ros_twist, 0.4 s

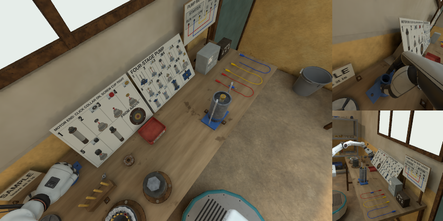R 858 314 71, 40 13 -91, 41 -91 5, 21, tips 21 37 177, 21 97 178, 9 62 105, -14 57 94, -30 56 85. Base. Camera 369 36 802, 40 -35 -84, -75 -66 -8

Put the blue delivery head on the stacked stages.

twist: {linear: {x: -0.002, y: 0.000, z: -0.002}, angular: {x: 0.00, y: 0.00, z: 0.00}}
gripper: {position: 0.004}
thumb: {thumb_x: 0.005, thumb_y: 0.044, thumb_z: -0.015}
index: {index_x: 0.008, index_y: -0.046, index_z: -0.017}
middle: {middle_x: 0.000, middle_y: -0.002, middle_z: -0.011}
ring: {ring_x: 0.000, ring_y: 0.000, ring_z: -0.011}
little: {little_x: 0.000, little_y: 0.000, little_z: -0.007}
cmd_vel: {linear: {x: 0.000, y: 0.000}, angular: {z: 0.000}}
